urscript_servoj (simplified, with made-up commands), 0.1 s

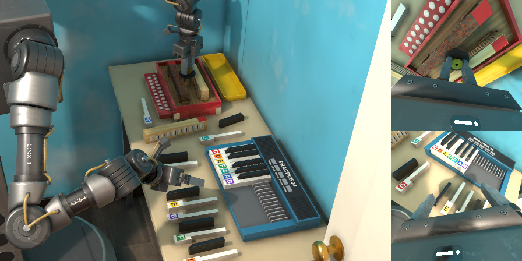R joints -27 39 25 133 -52 -34 -144, 398 -399 115, 75 18 -63, 49 -79 36, 110. L joints 88 6 -111 54 -71 11 77, 636 136 107, 0 0 -100, 90 44 0, 25. Torso joints 757. Base. Camera -70 -1461 1223, 33 71 -62, 92 -40 4
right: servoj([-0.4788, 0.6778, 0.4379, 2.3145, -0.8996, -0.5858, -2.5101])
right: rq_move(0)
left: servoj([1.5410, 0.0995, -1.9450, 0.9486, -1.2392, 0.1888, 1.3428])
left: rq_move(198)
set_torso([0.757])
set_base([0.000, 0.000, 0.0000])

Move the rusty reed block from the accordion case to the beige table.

right: servoj([-0.4814, 0.6769, 0.4406, 2.3157, -0.8992, -0.5843, -2.5108])
left: servoj([1.5399, 0.1024, -1.9248, 0.9509, -1.2565, 0.1752, 1.8356])
left: rq_move(255)
set_base([0.000, 0.000, -0.0003])
